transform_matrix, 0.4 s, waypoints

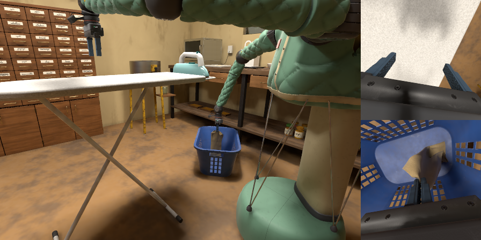R 355 -821 303, 1 9 -100, -8 -99 -9, 4. L 998 70 992, 1 1 -100, 71 -71 0, 110. Camera 484 985 981, 12 -94 -31, -99 -12 0
right matrix: 0.997 -0.079 0.008 0.355 -0.079 -0.993 0.091 -0.821 0.001 -0.091 -0.996 0.303; gripper: 0.004
left matrix: 0.707 0.707 0.010 0.998 0.707 -0.708 0.011 0.070 0.015 -0.001 -1.000 0.992; gripper: 0.110

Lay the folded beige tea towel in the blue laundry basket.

right matrix: 0.997 -0.080 0.016 0.363 -0.082 -0.974 0.213 -0.706 -0.002 -0.214 -0.977 0.201; gripper: 0.000
left matrix: 0.707 0.707 0.009 0.998 0.707 -0.708 0.011 0.070 0.014 -0.001 -1.000 0.992
